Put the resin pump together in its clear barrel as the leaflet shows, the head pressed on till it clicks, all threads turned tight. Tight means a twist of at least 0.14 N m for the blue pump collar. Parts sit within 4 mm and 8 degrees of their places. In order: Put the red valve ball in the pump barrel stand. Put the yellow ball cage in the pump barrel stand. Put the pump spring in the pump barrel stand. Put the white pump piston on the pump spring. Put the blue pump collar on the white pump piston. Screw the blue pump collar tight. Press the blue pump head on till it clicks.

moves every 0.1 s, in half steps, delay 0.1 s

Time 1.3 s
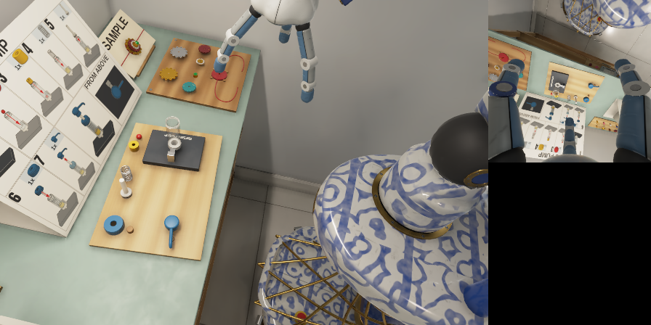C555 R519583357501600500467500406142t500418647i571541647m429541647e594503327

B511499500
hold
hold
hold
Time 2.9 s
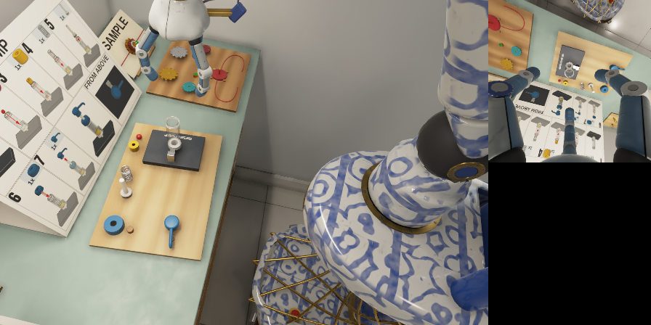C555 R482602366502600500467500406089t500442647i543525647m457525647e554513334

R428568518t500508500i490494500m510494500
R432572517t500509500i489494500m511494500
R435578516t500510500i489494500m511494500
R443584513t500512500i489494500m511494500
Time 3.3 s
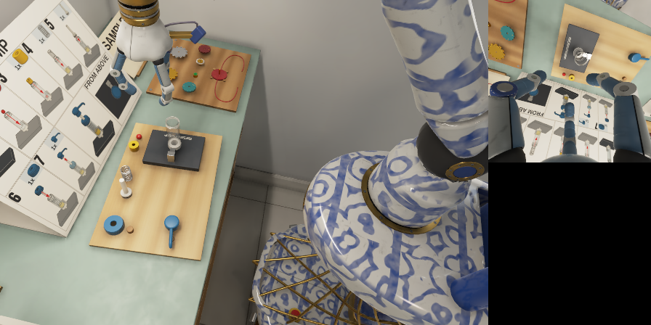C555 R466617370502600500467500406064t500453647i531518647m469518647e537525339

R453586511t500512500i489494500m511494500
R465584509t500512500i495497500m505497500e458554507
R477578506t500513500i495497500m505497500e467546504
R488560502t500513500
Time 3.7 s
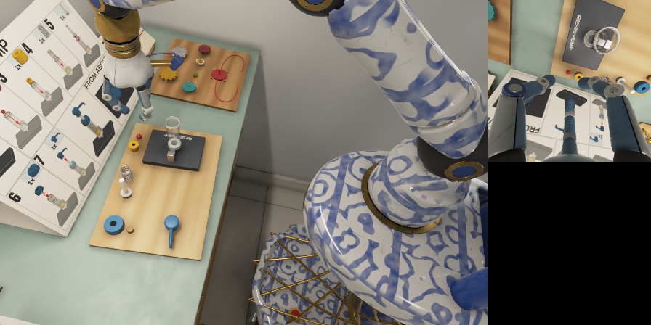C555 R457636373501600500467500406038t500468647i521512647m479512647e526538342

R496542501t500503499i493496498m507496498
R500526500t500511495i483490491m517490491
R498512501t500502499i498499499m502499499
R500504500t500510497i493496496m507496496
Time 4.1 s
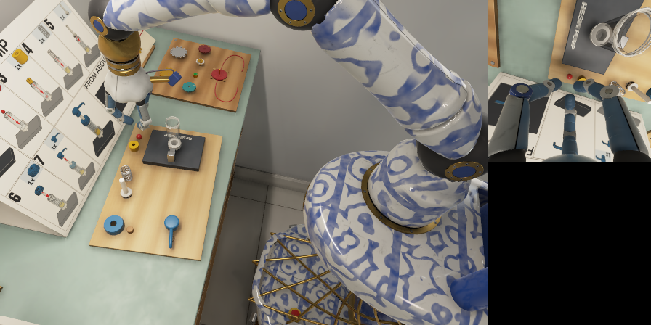C555 R456644373501600500467500406013t500480644i510506643m490506643e522544343

Rt500496502i509505504m491505504
Rt500498502
hold
hold
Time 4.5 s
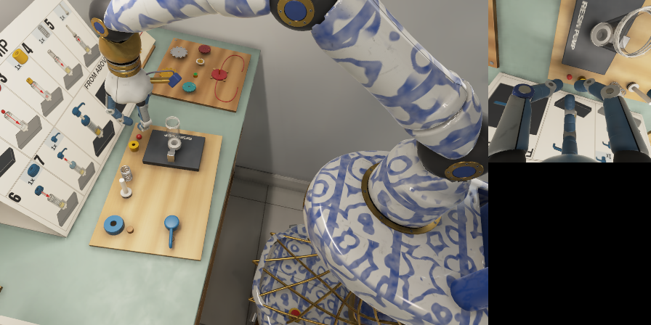C555 R456644373500600500467500406023t500479646i516509646m484509646e522544343

R500506500
R500512500500498500500t500503499i496498499m504498499
R498522501500494500500t500502500i499499500m501499500
R496532500500492500500t500502499i498499499m502499499
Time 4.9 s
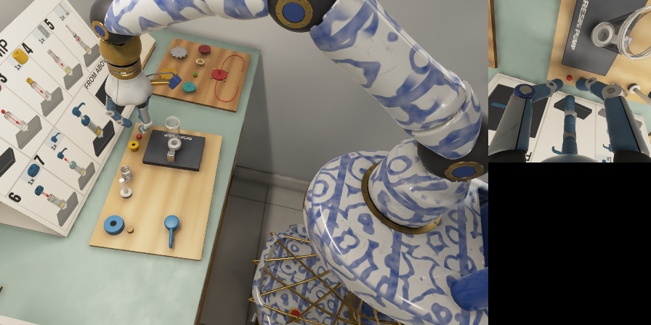C555 R456646373500600500468500405022t500480646i516509646m484509646e522545343

R496538500500492500500t500505499i495497498m505497498
R497538499500492500500t500500501i500500501m500500501
R498532501t500502499i497498499m503498499
R500524500t500499501i502501502m498501502
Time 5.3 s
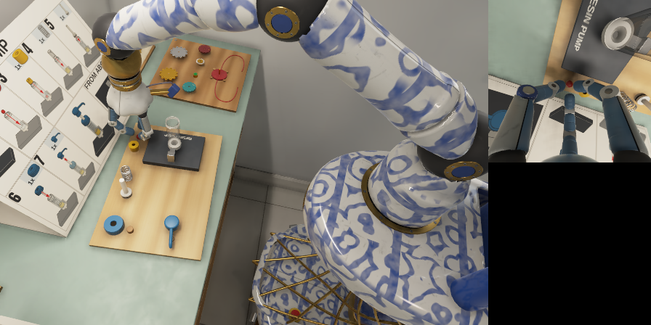C555 R455654373501600500474500403017t500483646i514508645m486508645e519549344

R500516500t500504501i498499501m502499501
R500510500t500502501m502499501
R500506500t500504500i496498500m504498500
Rt500505500i496497500m504498500
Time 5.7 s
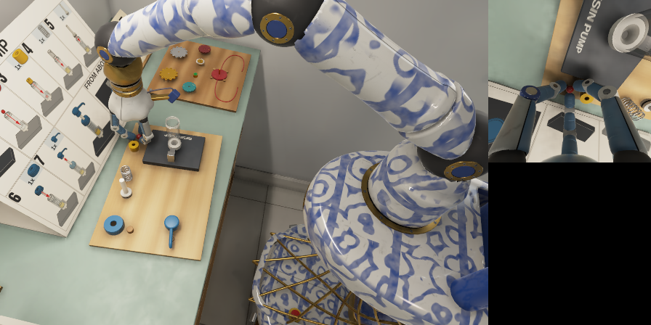C555 R455657373501600500474500403013t500485647i513507647m487507646e518551345

Rt500503499i497498499m503498499
Rt500505497i493496496m507496496
Rt500508495i489494493m511494493
Rm510494494
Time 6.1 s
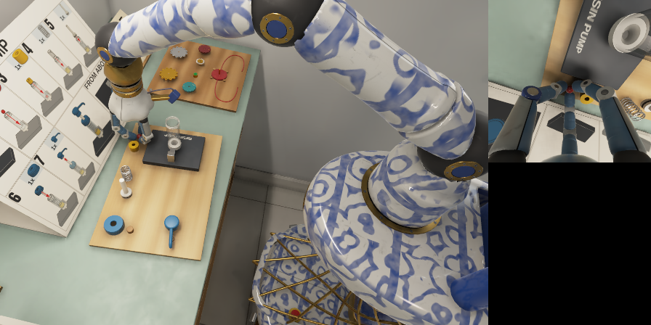C555 R455658373500600500474500403010t500487646i511506646m489506646e518551345

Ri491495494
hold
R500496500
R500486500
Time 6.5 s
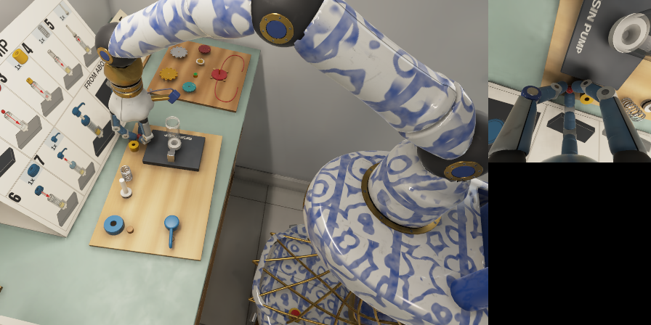C555 R455658373501600500474500403009t500488646i511506646m489506646e518551345

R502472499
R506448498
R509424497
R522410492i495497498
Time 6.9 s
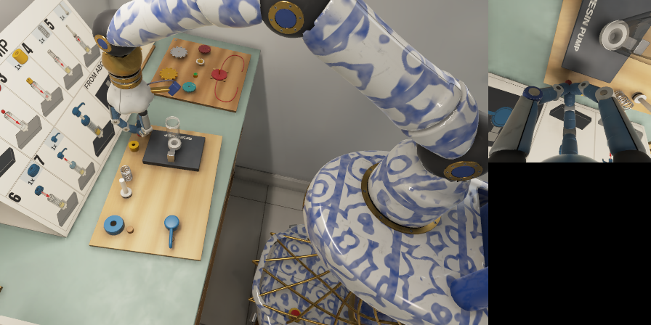C555 R456649372500600500474500404000t500492644i507504643m494503644e520548344

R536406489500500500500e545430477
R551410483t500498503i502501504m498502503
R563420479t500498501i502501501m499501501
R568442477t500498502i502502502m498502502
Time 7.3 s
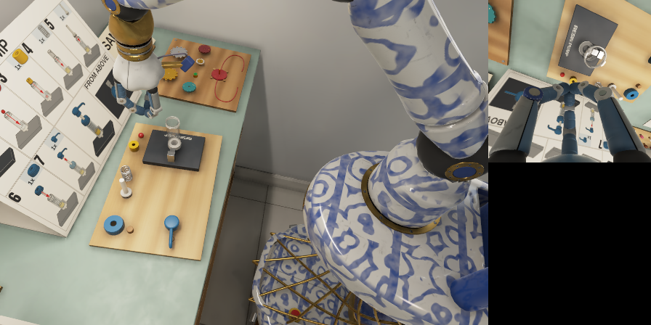C555 R465630369499600500474500403002t500491646i508504645m493504645e530533340

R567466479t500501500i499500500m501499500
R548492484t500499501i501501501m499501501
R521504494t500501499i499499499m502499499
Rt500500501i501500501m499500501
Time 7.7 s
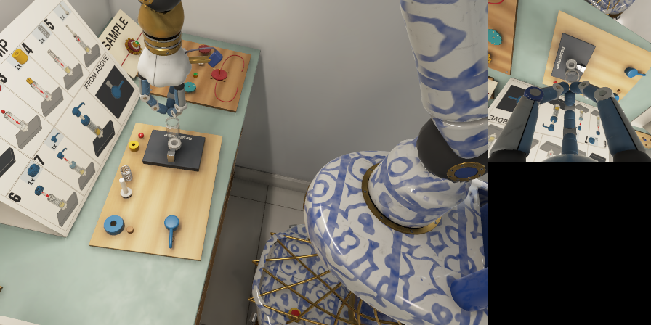C555 R476624365499600500474500403003t500490646i508505646m492505646e541521337

hold
hold
R496500501500520500500t500495500i504503500m495503500
R491502503500544500500t500491500i507505500m492505500
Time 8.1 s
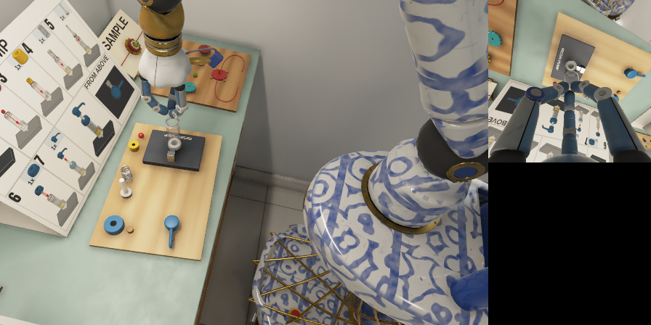C555 R476624366500600500472500404004t500490647i509505647m491505647e541521337

R483504506498566501500i507504500
R476508511498580501500
R466514513500588500500
R459520515500588500500
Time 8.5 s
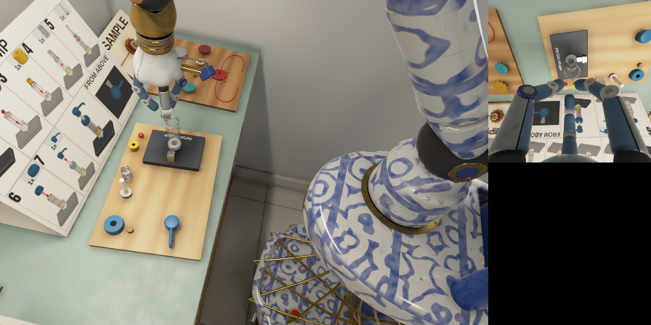C555 R472626367500600500428500430021t500481647i516509647m484509647e538524335

R453528517500590500500
R454534519500588500500e452554490
R457542516501588502500e453556490
R463548514501588502500e459554494
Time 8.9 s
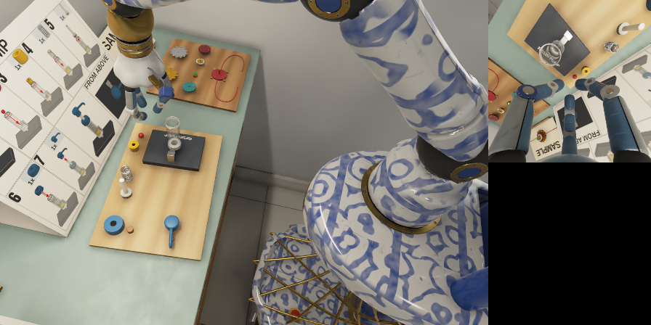C555 R462632371501600500401501490022t500481647i516509647m483510647e527534334

R473550512499590503500e466550494
R479548508499590503500
R487542505501590502500
R495534504501584502500
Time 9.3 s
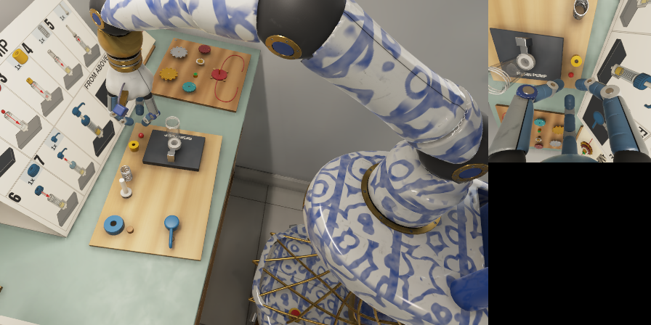C555 R457643373501600500416501554022t500481647i517509647m483510647e519546332

R498526501501568502500
R498520501500548500500
R500514500500524500500
R500508500
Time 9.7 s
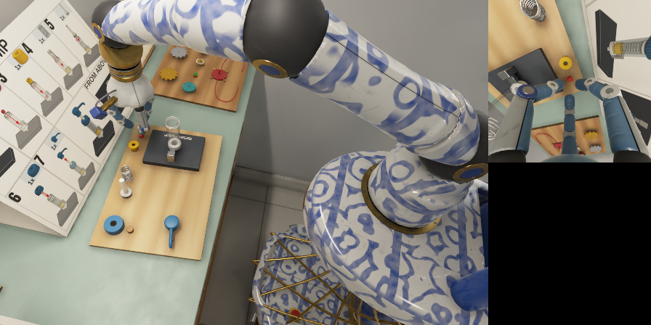C555 R456648374501600500448500586022t500481647i517509647m483510647e516551330

hold
R500502500
hold
hold
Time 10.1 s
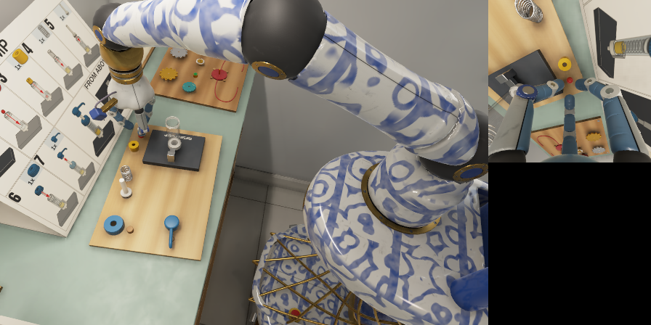C555 R456649374500600500449500586022t500481647i517509647m483510647e516552330

hold
R501504502500502500500
R501512502500504500500
R501522502500508500500
R501528502500512500500
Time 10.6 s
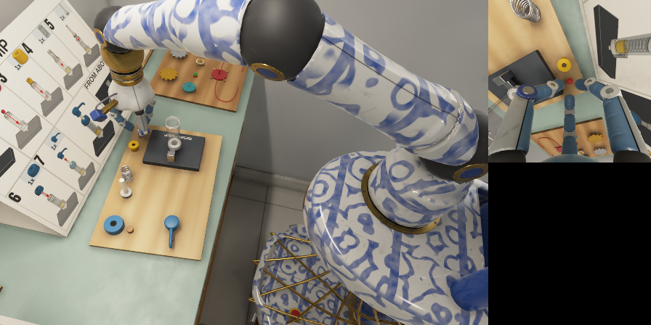C555 R456651374500600500451500587022t500481647i517509647m483510647e516552331

R501528502
R500524500t500504500i497499500m503498500
R500518500t500506500i495497500m505497500
R500510500t500506500
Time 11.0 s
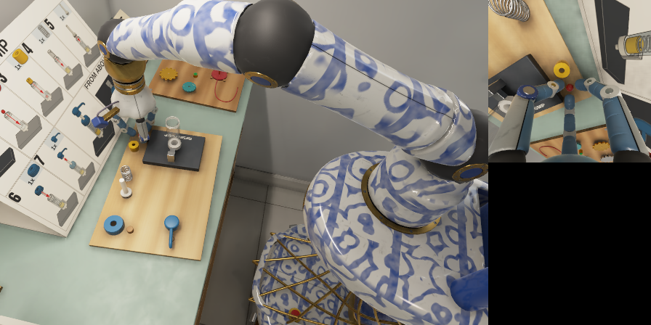C555 R456657374500600500455500589019t500483647i515509647m484509647e514556331

R500504500t500506500i495497500m505497500
Rt500502499i498499499m502499499
R500502500500502500500t500505497i494497496m506497496
Rt500508495i490494494m510494494
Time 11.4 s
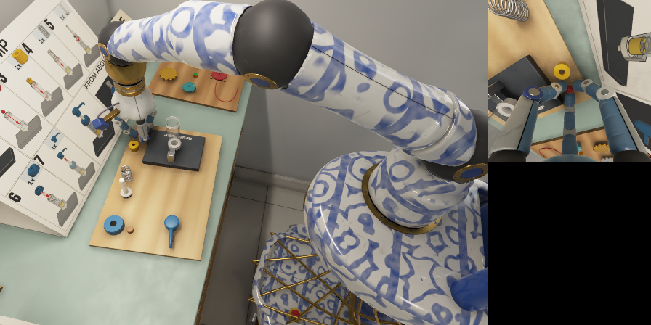C555 R456657374500600500455500589011t500487647i512507647m488507647e514556331

Rt500509496i489494494m511494494
Rt500508496
hold
hold
R501488502
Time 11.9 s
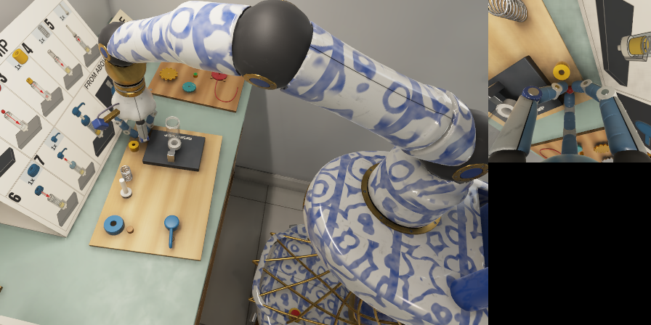C555 R456658374500600500456500590009t500488646i511506646m489506646e514556331

R501474502
R504452499
R509432497
R521416492e526446479
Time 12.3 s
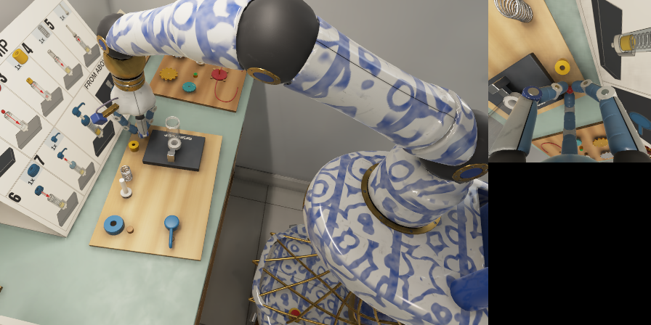C555 R457652374500600500456500590009t500488646i511506646m489506646e516553331

R533410486e534436472
R548414480e545430471
R557424476e553430470
R563442474e553436472
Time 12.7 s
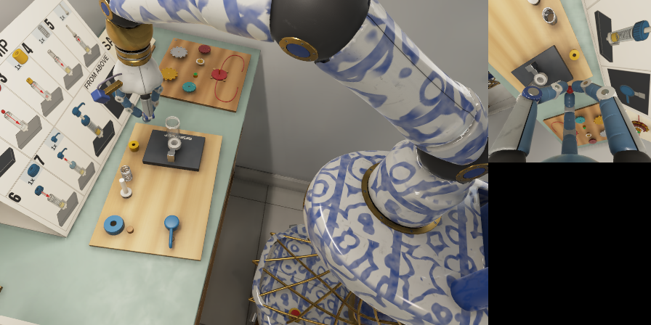C555 R463634371499600500456499590009t500488646i511506646m489506646e523539325

R563460474e550446475
R550484479
R533502486
R517510494
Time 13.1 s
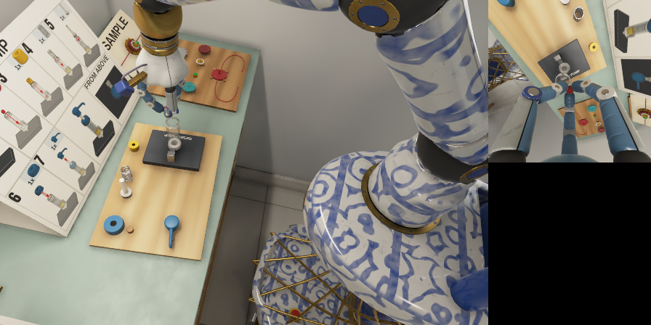C555 R476625366499600500456499590009t500488646i511506646m489506646e534527320

R506508498
hold
R500502500
hold
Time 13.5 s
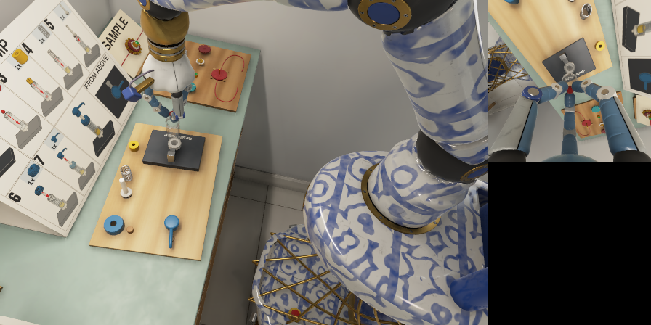C555 R478627365500600500456500590009t500488646i511506646m489506646e535527320

hold
hold
R499506498
R499512498
R499512498
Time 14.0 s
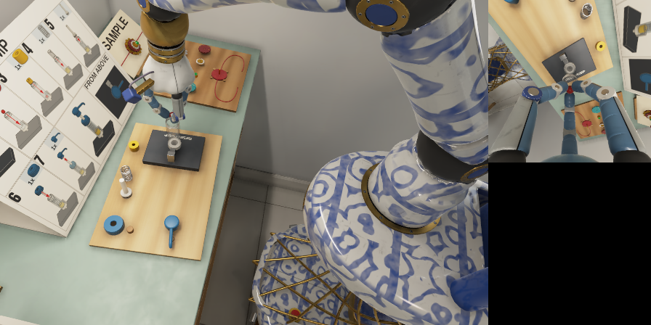C555 R478628365500600500456500590009t500488646i511506646m489506646e534527320

R500510500
R500506500
hold
hold
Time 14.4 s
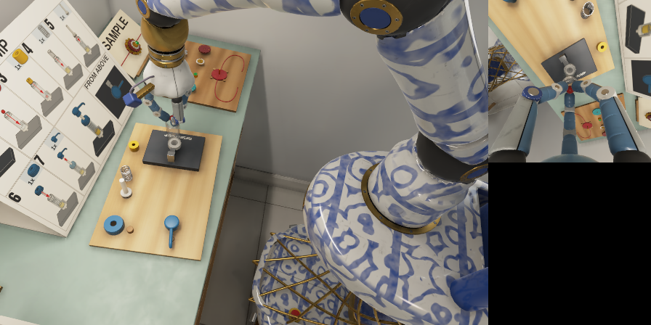C555 R478630365500600500456500590009t500488646i511506646m489506646e533528320

Rt500505497i492496496m508496496
Rt500502499i497499499m503499499
Rt500499500i501500500m499500500
Rt500499500i501501500m499501500
Rt500498500i502501500m498501500
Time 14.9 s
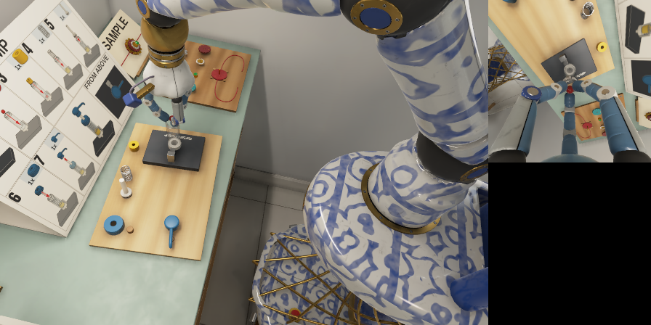C555 R478630365500600500456500590012t500487646i512507647m488507646e533528320

Rt500498500m498501500
Rt500497500i502501500m498501500
Rt500497500
Rm499501500
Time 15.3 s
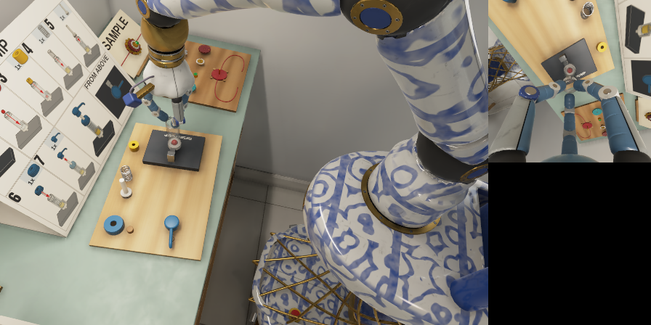C555 R478630365500600500456500590016t500484646i514508646m486508646e533528320

Ri501501500
Rt500499500
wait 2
R496488500t500494500i505503500m495503500
R489478500t500492500i507504500m493504500
R468484499
